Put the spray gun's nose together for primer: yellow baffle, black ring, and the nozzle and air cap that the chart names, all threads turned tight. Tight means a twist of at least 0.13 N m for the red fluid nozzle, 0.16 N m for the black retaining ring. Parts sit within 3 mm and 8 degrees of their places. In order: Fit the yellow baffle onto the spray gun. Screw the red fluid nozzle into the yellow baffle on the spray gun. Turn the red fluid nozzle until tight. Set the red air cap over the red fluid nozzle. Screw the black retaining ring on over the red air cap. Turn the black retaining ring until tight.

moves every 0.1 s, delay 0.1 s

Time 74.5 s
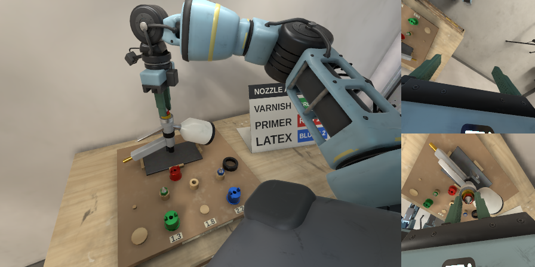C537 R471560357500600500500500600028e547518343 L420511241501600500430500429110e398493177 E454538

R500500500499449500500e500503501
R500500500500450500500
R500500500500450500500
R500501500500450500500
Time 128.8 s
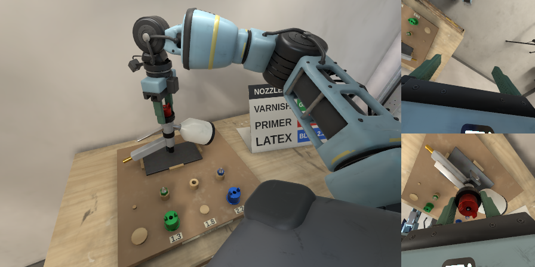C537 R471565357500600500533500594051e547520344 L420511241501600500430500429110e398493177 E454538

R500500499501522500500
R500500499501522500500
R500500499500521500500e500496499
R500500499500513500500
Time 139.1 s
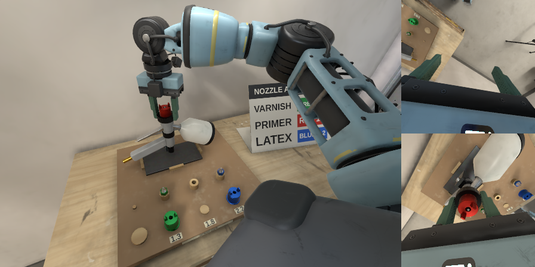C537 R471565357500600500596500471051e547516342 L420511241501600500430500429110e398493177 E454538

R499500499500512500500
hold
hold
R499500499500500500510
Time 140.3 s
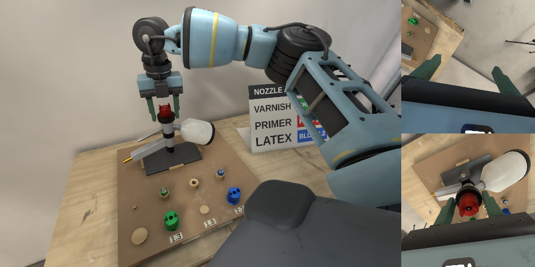C537 R471565357500600500590500543058e547519343 L420512241501600500430500429110e398493177 E454538

R500500500500454500500
R500500500500454500500e500503501
R500500500500453500500
R500500500500453500500
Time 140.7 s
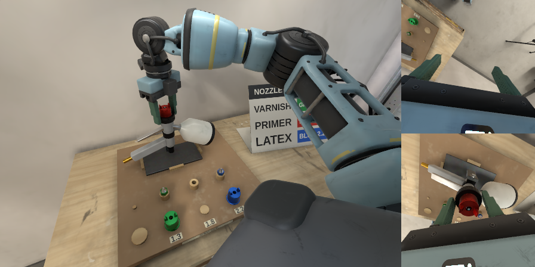C537 R471565357500600501531500595058e547520344 L420512241501600500430500429110e398493177 E454538

R500500500500453500500e500503501
R500500500499453500500
R500500500499453500500
R500500500500455500500e499500500
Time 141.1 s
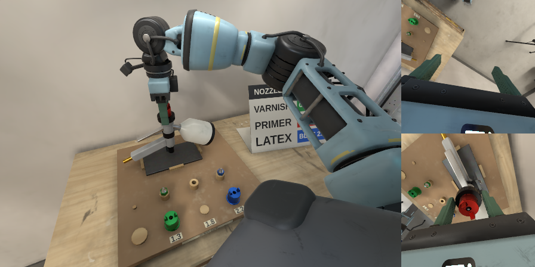C537 R471565357500600500469500595058e547523344 L420512241501600500430500429110e398493177 E454538

R500500500500462500500
R500500500500471500500
R500500500500484500500
R500500500500495500500
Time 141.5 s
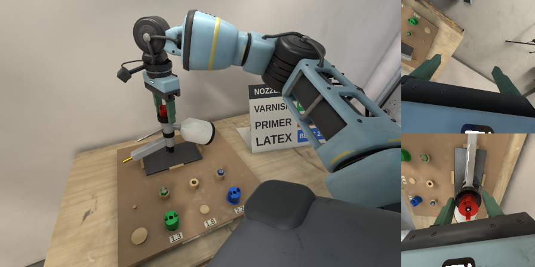C537 R471565357499600500431500573058e547522344 L420511241501600500430500429110e398493177 E454538

hold
R500500500500500500483
hold
hold
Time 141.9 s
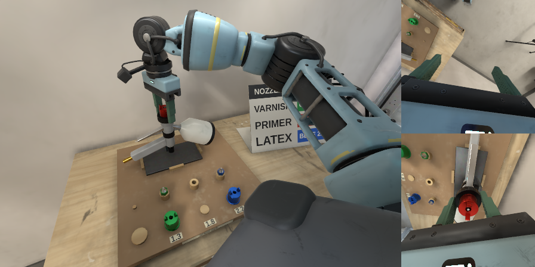C537 R471565357500600500431500572051e547522344 L420511241501600500430500429110e398493177 E454538

hold
R500500500500504500500
R500500500500521500500
R500500500500540500500
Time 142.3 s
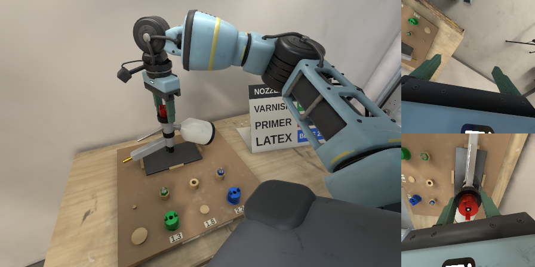C537 R471565357499600500449500586051e547522344 L420511241501600500430500429110e398493177 E454538

R500500500500548500500
R500500500501549500500e501493498
R500500500501549500500
R500500500500550500500
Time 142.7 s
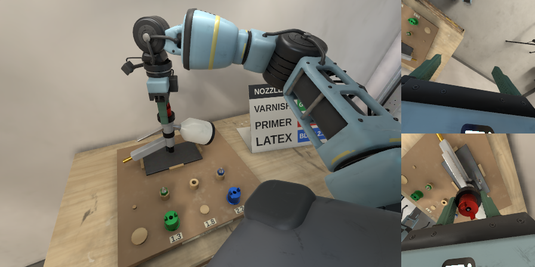C537 R471565357500600500512500599051e547520344 L420511241501600500430500429110e398493177 E454538

R500500500501550500500
R500500499501549500500
R500500499500549500500e501493498
R500500499500550499500
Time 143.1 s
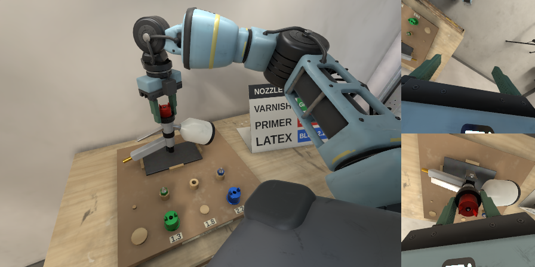C537 R471565357499600500578500563051e547519343 L420511241501600500430500429110e398493177 E454538

R500500499500550499500
R500500499501549499500
R500500499501549499500
R500500499500549499500e499492497
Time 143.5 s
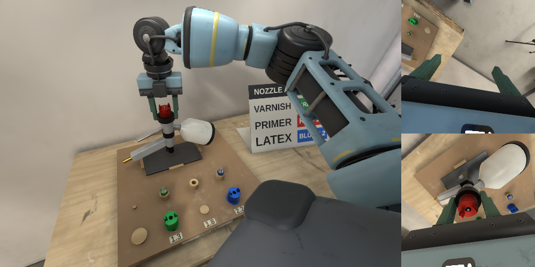C537 R471565357500600500600500492051e547517343 L420511241501600500430500429110e398493177 E454538

R499500499500550499500
R499500499500549499500
R499500499500542500500
R499500499500534500500
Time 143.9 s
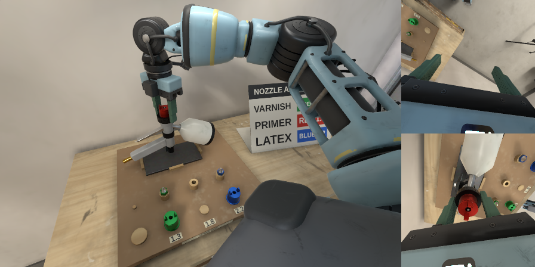C537 R472565357500600500570500429051e547515342 L420511241501600500430500429110e398493177 E454538

R499500499500526500500
R498500499500520500500
R498500499500515500500
R498500499500511500500
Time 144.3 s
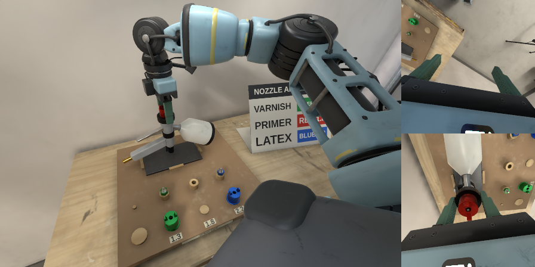C537 R472565357500600500544500410051e547514342 L420511241501600500430500429110e398493177 E454538

R498500499499506500500
hold
hold
R500500500500500500500
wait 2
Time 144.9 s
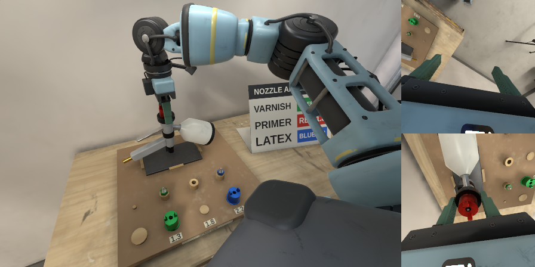C537 R472565357501600500540500408050e547514342 L420511241501600500430500429110e398493177 E454538

hold
R499500500500500500514
hold
hold
hold
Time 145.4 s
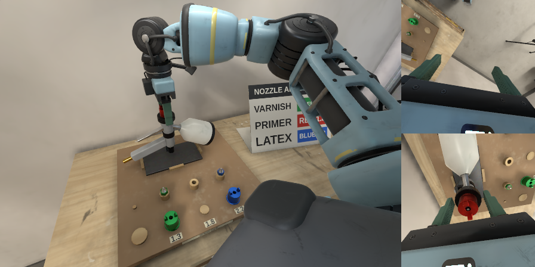C537 R472565357500600500540500408064e547514342 L420511241501600500430500429110e398493177 E454538

R500497500500500500505
R500488499
R499478499499499500509
R499470500499496501500
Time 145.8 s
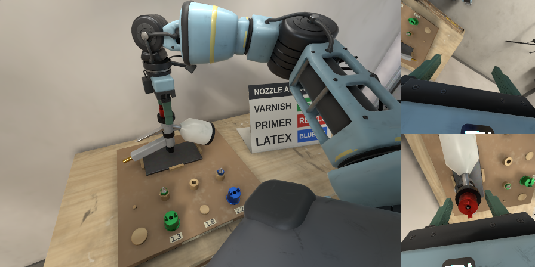C537 R471562357500600500540500408076e547512341 L420511241501600500430500429110e398493177 E454538

R500465499500491501512
R502461496500486500500
R504461491500484500510
R506464485500484500500
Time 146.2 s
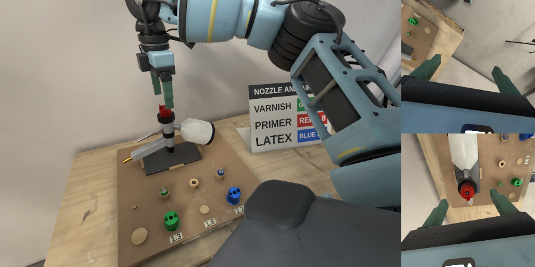C537 R472546356500600499554500416098e546507338 L420511241501600500430500429110e398493177 E454538

R508470482500485500507
R508476482500487500500
R507482484500490500500e506488494
R504488488500493499500e503491495
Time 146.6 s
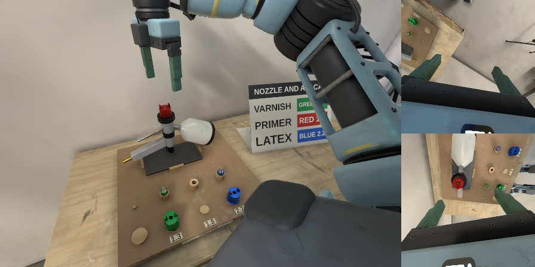C537 R475533348499600500571500429108e548502336 L420511241501600500430500429110e398493177 E454538

R502492493500496499500
R501497497
hold
hold
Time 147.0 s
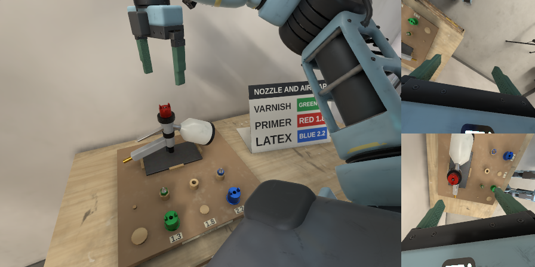C537 R476530346500600500575500433108e549501335 L420512241501600500430500429110e398493177 E454538

hold
hold
hold
hold
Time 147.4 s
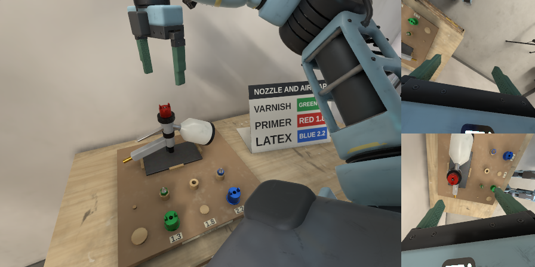C537 R476530346500600500574500433108e549501335 L420512241501600500430500429110e398493177 E454538

hold
hold
hold
hold
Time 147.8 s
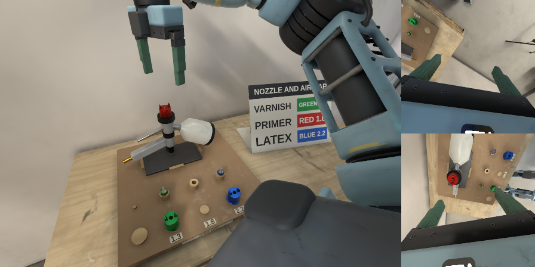C537 R476530346500600500574500433108e549501335 L420512241501600500430500429110e398493177 E454538

done
